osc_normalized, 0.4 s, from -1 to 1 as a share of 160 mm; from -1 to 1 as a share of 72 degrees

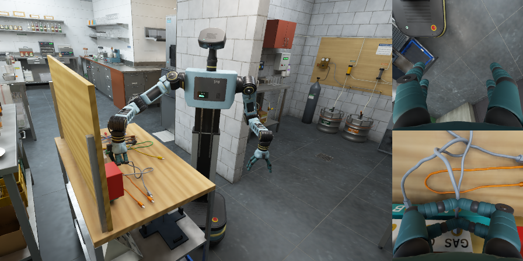R 549 -423 956, 5 -6 -100, 72 69 -1, 0, tips 19 -6 109, 19 7 109, -19 5 107, -19 -4 106. L 272 340 834, 0 0 -100, 0 100 0, 112, tips 19 66 131, 19 -66 131, -19 -66 131, -19 66 131. Base. Camera 1418 -18 1540, -92 -4 -39, -6 100 5

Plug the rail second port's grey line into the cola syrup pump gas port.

[-0.007, 0.012, 0.000, 0.000, 0.000, 0.000, 0.46, 0.000, -0.166, 0.053, 0.000, 0.208, 0.078, 0.000, 0.194, 0.075, 0.000, -0.195, 0.070, 0.000, -0.002, 0.001, 0.000, 0.000, 0.000, -1.00, 0.000, 0.000, 0.000, 0.000, 0.000, 0.000, 0.000, 0.000, 0.000, 0.000, 0.000, 0.000, 0.000, 0.000, 0.000]
